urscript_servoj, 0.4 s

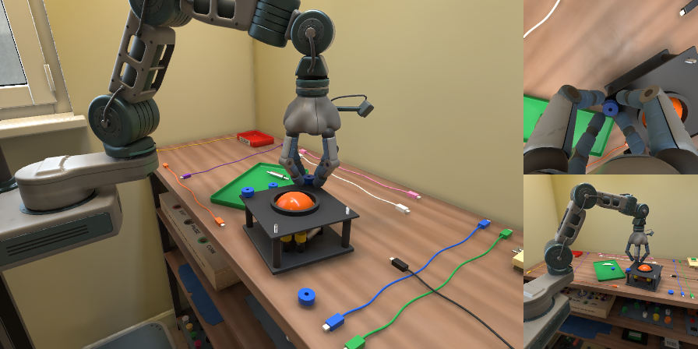R joints 10 40 24 88 -1 69 131, 492 -348 98, 0 1 -100, -100 0 0, 32, tips 0 -25 158, 25 0 158, 0 26 158, -25 0 157. Torso joints 573. Base. Camera 95 -787 345, 50 78 -38, 83 -55 -3
servoj([0.1827, 0.6924, 0.4111, 1.5338, -0.0151, 1.2016, 2.2803])
rq_move(204)
set_thumb([0.000, -0.025, 0.158])
set_index([0.025, 0.000, 0.158])
set_middle([0.000, 0.026, 0.158])
set_ring([-0.025, 0.000, 0.157])
set_torso([0.573])
set_base([0.000, 0.000, 0.0000])

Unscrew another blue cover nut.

servoj([0.1613, 0.7090, 0.4181, 1.5240, 0.0063, 1.2035, 2.4681])
rq_move(205)
set_thumb([0.000, -0.024, 0.157])
set_index([0.025, 0.000, 0.157])
